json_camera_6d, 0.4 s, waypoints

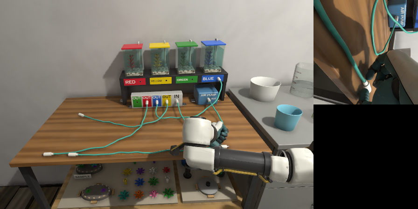R 234 153 673, 69 64 33, 2 -48 87, 7, tips 17 31 106, 18 64 107, 7 43 74, -10 40 66, -21 39 59. Base. Camera 466, -4 -88 -48
{"arm": {"position": [0.234, 0.153, 0.673], "rotation": [-0.719, 0.599, 0.352, 0.025, -0.485, 0.874], "gripper": 0.007, "thumb": [0.017, 0.031, 0.106], "index": [0.018, 0.064, 0.107], "middle": [0.007, 0.043, 0.074], "ring": [-0.010, 0.040, 0.066], "little": [-0.021, 0.039, 0.059]}, "base": [0.000, 0.000, 0.000]}

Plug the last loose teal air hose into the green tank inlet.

{"arm": {"position": [0.235, 0.156, 0.673], "rotation": [-0.717, 0.603, 0.350, 0.023, -0.480, 0.877], "gripper": 0.008, "thumb": [0.017, 0.028, 0.106], "index": [0.018, 0.057, 0.107], "middle": [0.006, 0.043, 0.074], "ring": [-0.010, 0.040, 0.066], "little": [-0.022, 0.040, 0.059]}, "base": [0.000, 0.000, 0.000]}
